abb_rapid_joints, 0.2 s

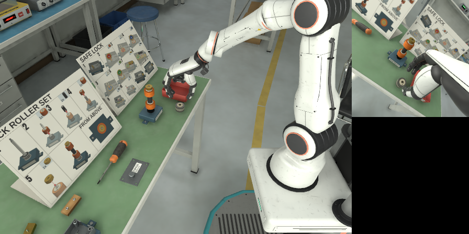R joints 56 12 119 42 33 -88, 441 -396 912, 0 0 -100, 95 -31 0, 58, tips 21 27 177, 34 105 178, 8 106 177, -14 57 93, -31 56 84. Torso joints 482. Camera 463 539 1654, 0 -73 -69, -100 0 0
MoveAbsJ [56.4,11.8,118.7,42.3,33.1,-88.1], vmax, fine, tool0;
g_MoveTo 57.6;
Set_thumb [21.1,26.6,176.6];
Set_index [33.8,105.3,178.5];
Set_middle [8.4,105.8,177.4];
Set_ring [-13.8,56.7,93.3];
Set_little [-30.6,55.6,84.5];
Set_torso [481.7];

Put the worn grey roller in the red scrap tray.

MoveAbsJ [57.9,15.2,118.2,47.4,36.1,-100.9], vmax, fine, tool0;
Set_thumb [21.2,26.7,176.6];
Set_index [33.8,105.5,178.5];
Set_ring [-13.8,57.1,93.2];
Set_little [-30.1,55.5,83.9];
